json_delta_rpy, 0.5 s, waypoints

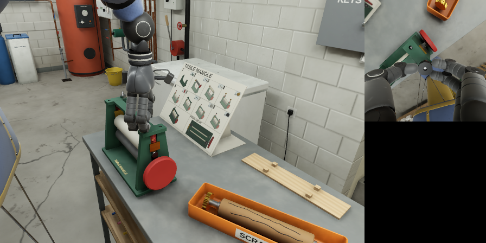R 555 -90 236, 0 0 -100, -45 -89 0, 27, tips 0 -27 159, 15 23 160, -15 22 160. Camera 447 -744 581, 29 84 -45, 95 -31 2

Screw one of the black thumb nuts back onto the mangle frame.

{"arm": {"position": {"x": -8.1, "y": -18.0, "z": 8.0}, "rotation": {"roll": -0.1, "pitch": 0.1, "yaw": 0.2}, "grip": 0.49, "thumb": {"thumb_x": 0.0, "thumb_y": -24.0, "thumb_z": 16.9}, "index": {"index_x": 0.0, "index_y": 23.6, "index_z": 16.6}, "middle": {"middle_x": 0.0, "middle_y": 25.0, "middle_z": 16.2}}}
